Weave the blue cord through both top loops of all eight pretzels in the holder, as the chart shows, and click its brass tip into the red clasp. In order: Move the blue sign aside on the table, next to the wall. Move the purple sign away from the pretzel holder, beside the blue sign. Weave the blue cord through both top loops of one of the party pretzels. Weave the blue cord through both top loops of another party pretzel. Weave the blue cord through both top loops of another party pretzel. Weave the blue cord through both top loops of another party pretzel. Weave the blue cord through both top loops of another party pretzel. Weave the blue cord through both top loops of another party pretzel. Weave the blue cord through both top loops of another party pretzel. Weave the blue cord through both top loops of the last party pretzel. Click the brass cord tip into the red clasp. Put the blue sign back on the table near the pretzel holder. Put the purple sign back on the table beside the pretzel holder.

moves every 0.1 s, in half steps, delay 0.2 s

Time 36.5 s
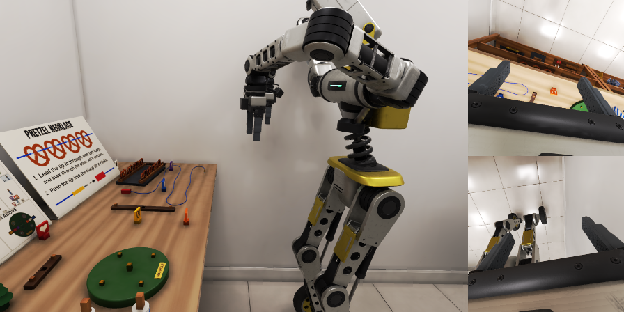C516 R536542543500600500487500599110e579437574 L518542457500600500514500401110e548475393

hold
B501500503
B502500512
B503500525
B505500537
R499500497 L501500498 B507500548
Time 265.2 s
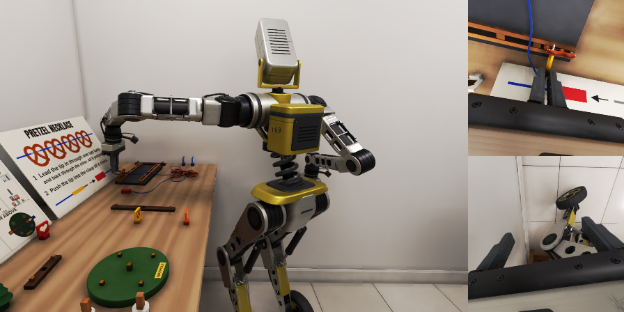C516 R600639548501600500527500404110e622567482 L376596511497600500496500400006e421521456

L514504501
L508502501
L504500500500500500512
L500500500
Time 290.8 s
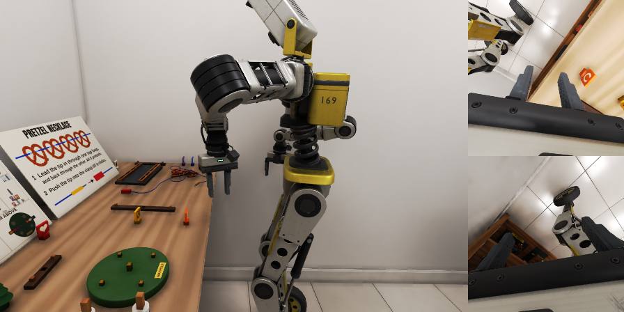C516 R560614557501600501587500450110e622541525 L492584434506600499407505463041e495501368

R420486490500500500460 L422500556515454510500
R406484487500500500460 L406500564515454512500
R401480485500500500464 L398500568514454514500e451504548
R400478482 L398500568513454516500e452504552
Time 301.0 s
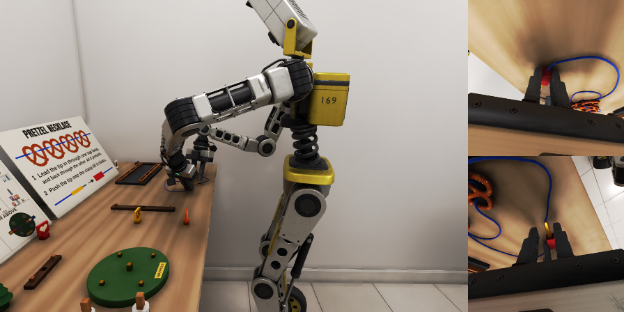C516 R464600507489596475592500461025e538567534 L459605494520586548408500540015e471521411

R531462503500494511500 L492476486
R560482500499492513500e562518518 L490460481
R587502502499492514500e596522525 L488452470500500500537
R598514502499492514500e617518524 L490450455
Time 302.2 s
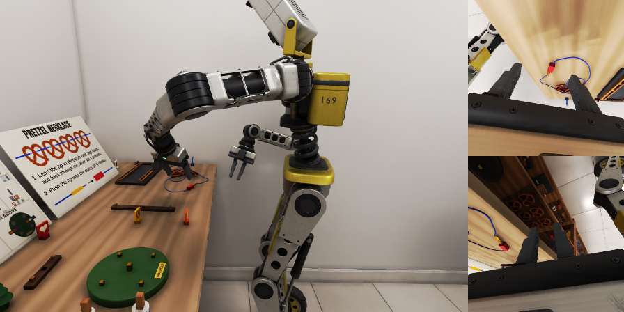C516 R505599509468589469593524473025e588566547 L455581466520586548408500540077e479507385

L496470451
L498482473
hold
hold
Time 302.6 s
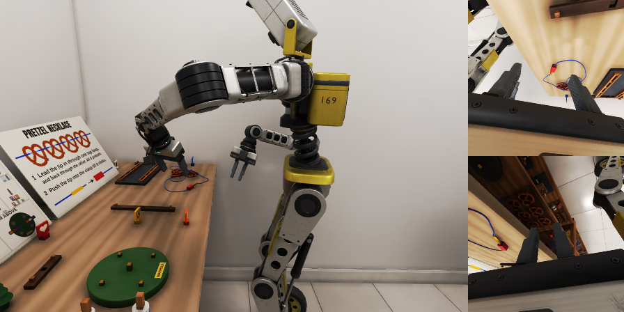C516 R505599509467589469593525473025e591565548 L454573454520586548408500540077e486502376

L500502500
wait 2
B500500498
B500500491
B500500480
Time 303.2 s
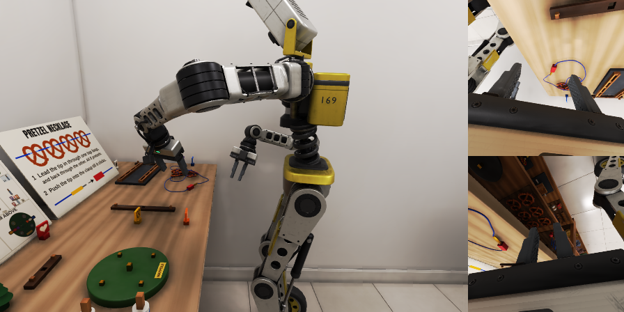C516 R505599509467589469593525473025e591565548 L454573454521586547408500540077e486502375

B500500469
L499500502 B500500459
B500500450
B500500442
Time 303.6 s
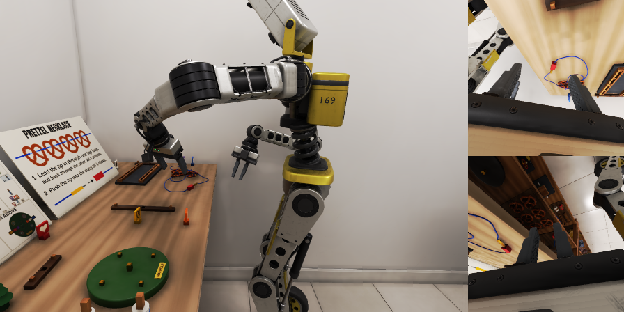C516 R507599512466589471591525468025e594565546 L453573460523586546411500545077e481502380

B500500436
L499500502500502500500 B500500430
B500500426
B500500423
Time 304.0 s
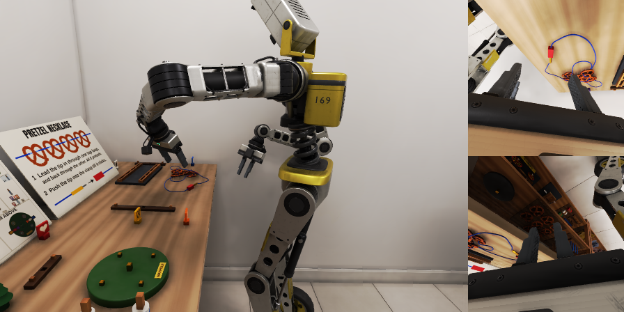C516 R514599522461589477585525453025e605565540 L451573479531586542420500560077e465502396

B500500421
R502500501 B500500421
B500500424
B500500427
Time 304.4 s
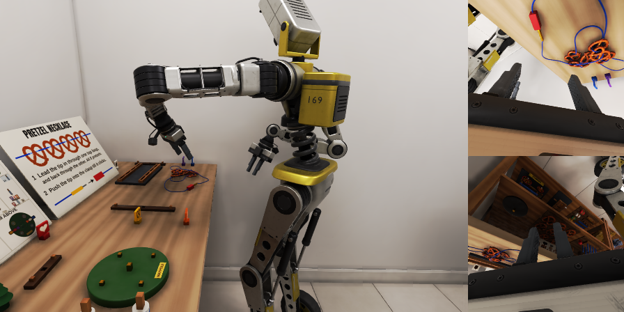C516 R525599532457589486571525434025e618565529 L454573506540586533436500577077e448502421

B500500431
B500500437
B500500444
L501500498 B500500452
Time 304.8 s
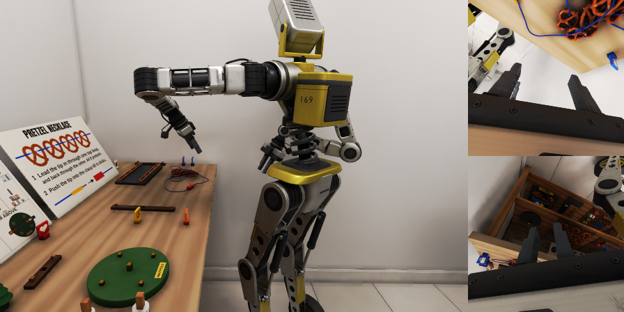C516 R536599539455589495557525421025e628565515 L461573527546586524453500588077e438502449

R498500499 B500500461
B500500472
L498500499 B500500482
L498500499500498500500
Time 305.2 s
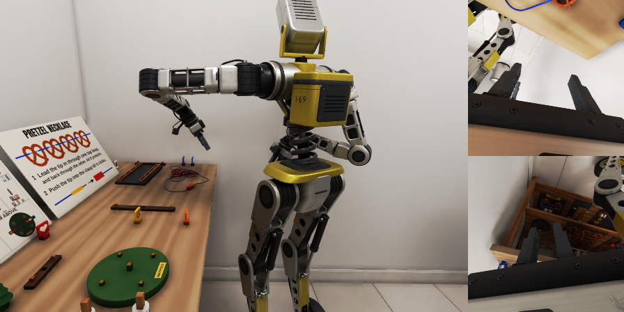C516 R547599543455589503542525413025e633565505 L472573544549586516469500595077e435502468

hold
hold
hold
hold
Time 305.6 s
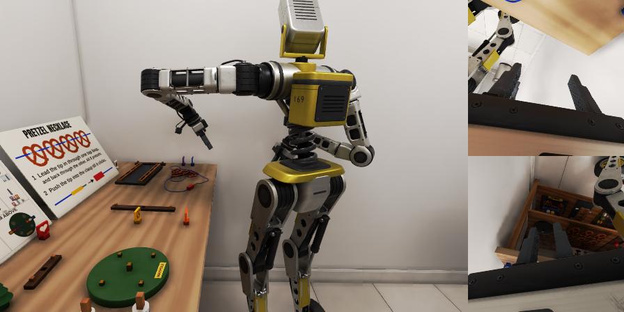C516 R549599543455589505539525411025e633565503 L473573547550586515472500596077e434502472

L479502522492464514460
L456506547485426526460
L440512565482414529460
L432522570476414527484e514482574
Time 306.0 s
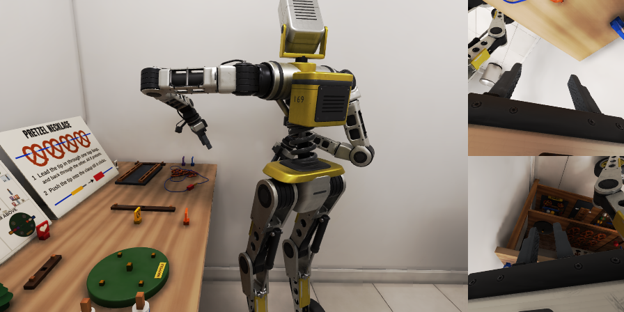C516 R549599543455589505539525411025e633565503 L470574550540590519454501589060e434502472

L431538567472412523500e524490593
L437550561469412518500e535502602
L450550545467412513500
L464540531467418508500
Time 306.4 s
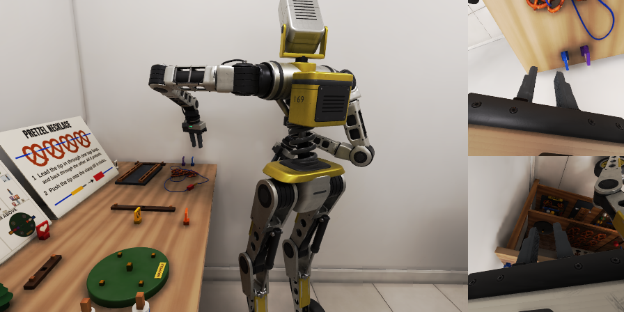C516 R549599543455589505539525411025e633565503 L457579563512597519413501550029e437498486

L482524514479448505500
L496508505493482502500
hold
hold
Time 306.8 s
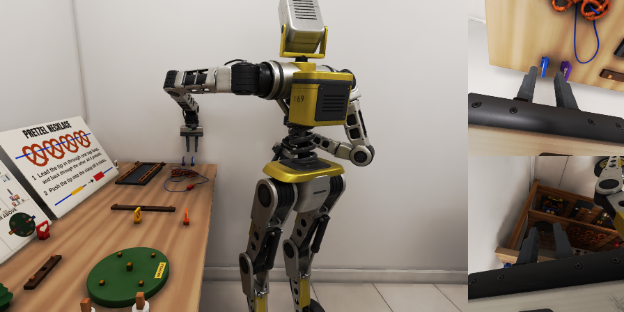C516 R549599543455589505539524411025e633565503 L449587570500600500400500496029e445502504

L501520509
L502540518500500500500
L503552514
L500554504
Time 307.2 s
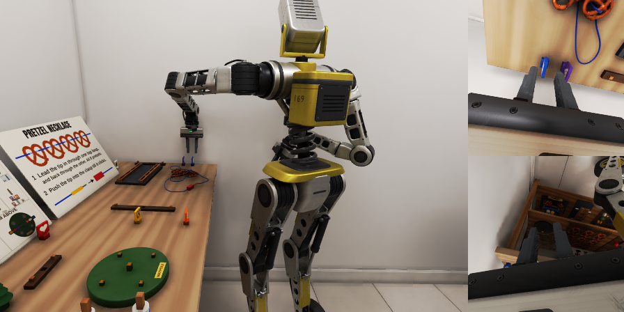C516 R549599543455589505539525411025e634565503 L449589571500600500400500496029e446503505

L498542499
L500526500
L499512502
L499504502500500500471e503496508
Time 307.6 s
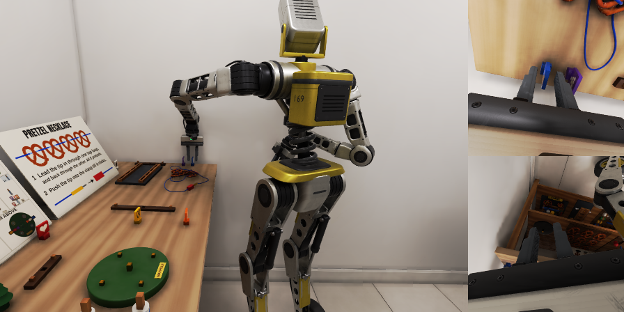C516 R549599543455589505539525411025e634565503 L449600572500600500400500496029e450511509

hold
hold
L501500498
hold
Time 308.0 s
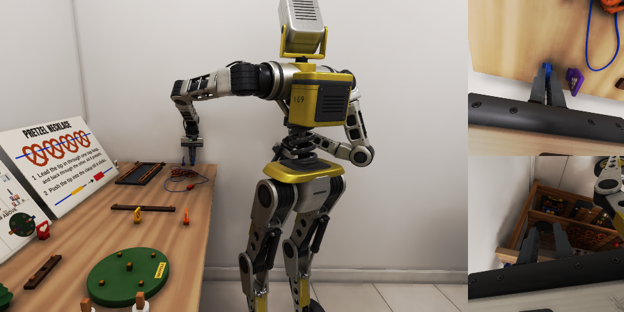C516 R549599543455589505539525411025e633565503 L449601573500600500400500496005e451511510

hold
hold
L500476500
L498454495
L493444469
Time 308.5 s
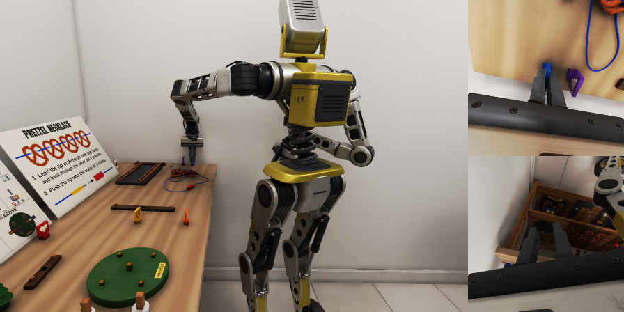C516 R549599543455589505539525411025e633565503 L449601573500600500400500496005e451511510

L486450437
L480470413500498500500
L478490401
L476500396499496497500e464482411
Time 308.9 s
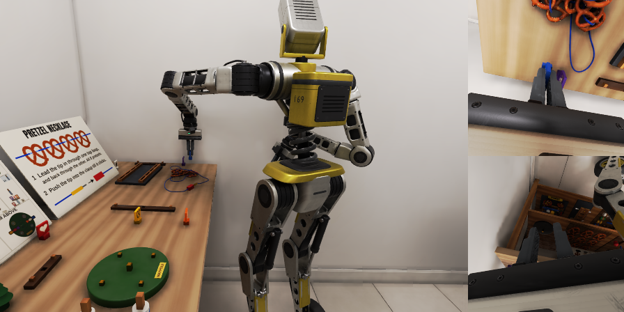C516 R549599543455589505539524411025e633565503 L448590566499600500400499496005e444503501

L476502396
L476502396500498500500
L476500396499498502500
L476500396498496499500
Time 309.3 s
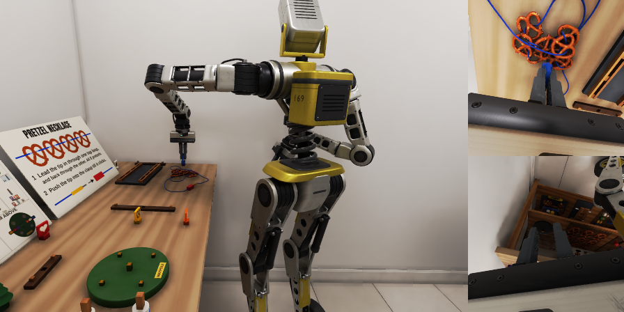C516 R549599543455589505539525411025e634564503 L443589544500600501400500494005e436499481

L476502396
L476500396498498499500
L476500396500498500500
L476500396500496500500
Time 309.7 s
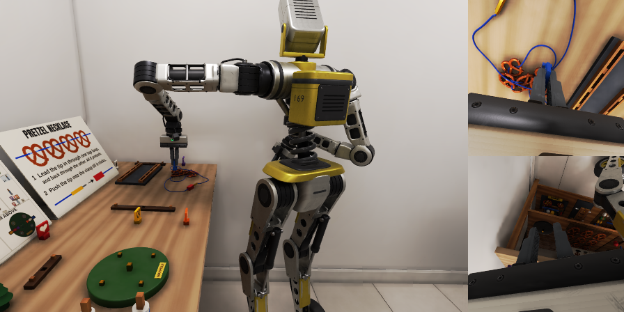C516 R549599543455589505539524411025e634565503 L437589518500600500400500491005e434498458

L478504397
L480516404
L481532417
L487544450
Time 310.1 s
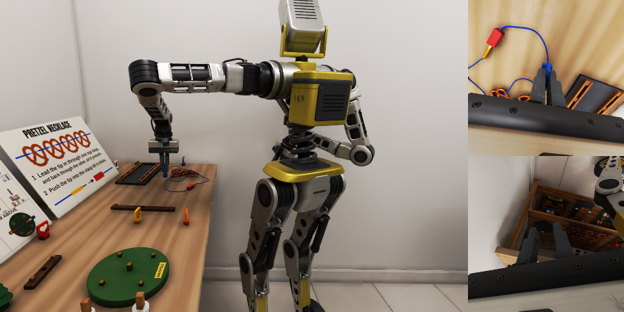C516 R549599543455589505539525411025e634565503 L433590495500600501401500489005e440499435

L494548483
L498536499
L500522500
hold
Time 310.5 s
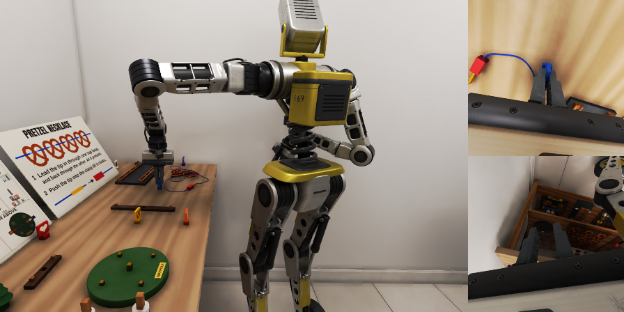C516 R549599543455589505539525411025e634565503 L431599486500600500401500489005e442499430

L500502500500500500521
hold
hold
hold
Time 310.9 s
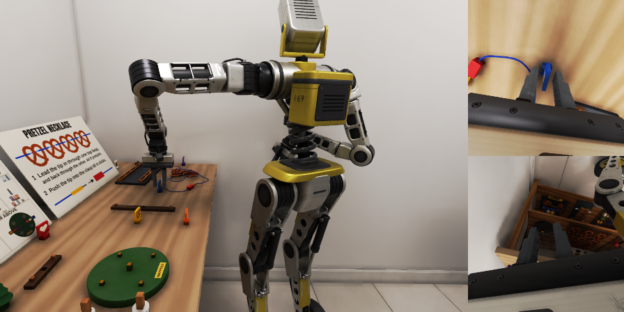C516 R549599543455589505539525411025e634565503 L431601486500600500401500490024e441499432

hold
L500492500
L500480500
L500462500
L502452501
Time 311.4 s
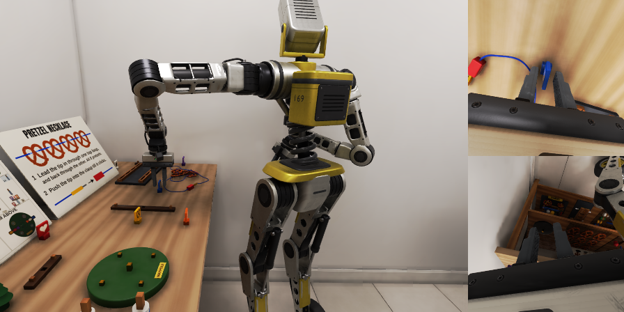C516 R549599543455589505539525411025e634565503 L430600486500600500401500490026e442499431

L500462500
L500480506
L504490540
L507494580500502500500
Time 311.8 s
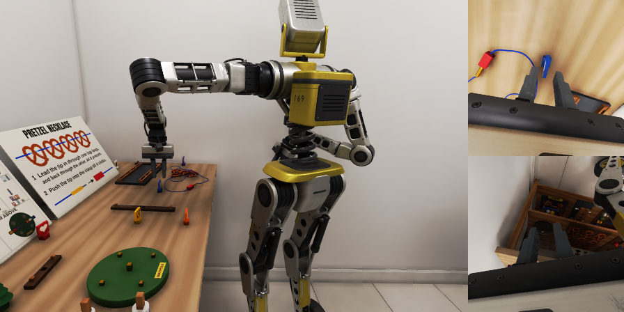C516 R549599543455589505539525411025e634565503 L431591486500600500401500489026e444499426

L509496604
L511496614500502500500
L512494618500502500500
L512494618500502500500
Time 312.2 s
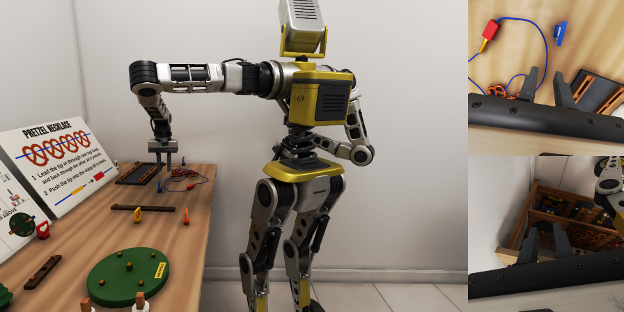C516 R549599543455589505539525411025e634565503 L432590504500600500400500491026e438499439

L512496618500502500500
L510496618500504500500
L510494618
L512494618502502501500e519506611
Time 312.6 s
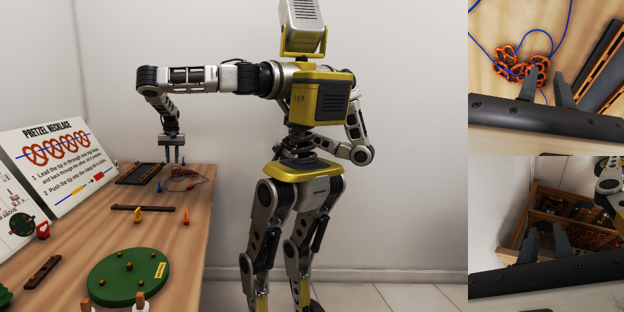C516 R549599543455589505539525411025e634565503 L434589530500600499400500492026e434501463

L512494618502504501500e528506610
L510494616e538514607
L509494598e540514589
L506496573502502501500
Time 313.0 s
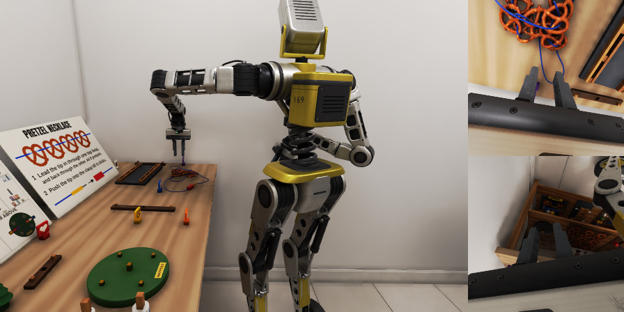C516 R549600543455589505539525411025e633565503 L436588556500600500400500495026e438503488

L502500539
L499500513
hold
hold
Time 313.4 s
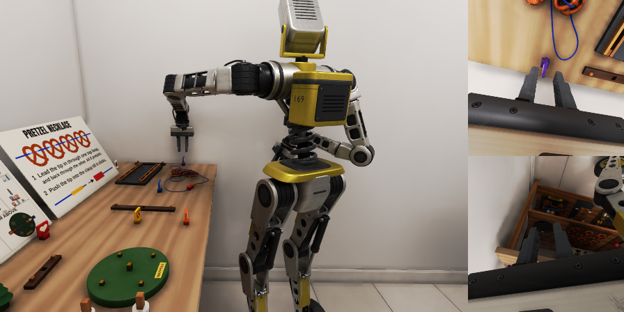C516 R549599543455589505539525411025e633565503 L437587570500600500400500496026e445506503

L501520509499500502503
L502540518
L501554513
L498554506
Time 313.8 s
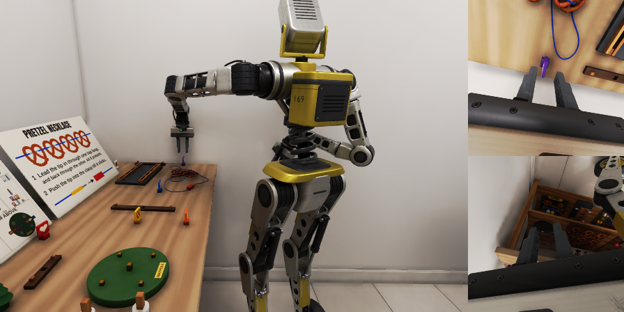C516 R549599543455589505539525411025e633565503 L438590571500600500400500496029e446507504

L500542500
L500526500
L499512502
L500504500500500500471
